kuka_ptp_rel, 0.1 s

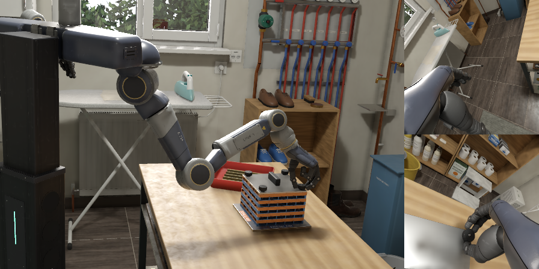R joints 62 38 -32 81 2 -81 30, 468 -572 141, 0 0 -100, 52 -86 0, 23, tips 12 27 124, 24 65 125, 6 65 125, -9 41 57, -22 42 51. L joints -94 -66 144 125 79 -113 18, 336 358 364, 0 0 -100, -100 0 0, 96, tips 15 12 123, 21 -106 124, 4 -106 125, -13 -107 122, -28 -104 102. Torso joints 658. Base. Camera -1060 -1127 746, 82 50 -28, 54 -84 6

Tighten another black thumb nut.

R: PTP_REL {A1 -0.06, A2 0.06, A3 -0.01, A4 -0.15, A5 -0.01, A6 0.07, A7 0.05}
R: GRIP(27.1)
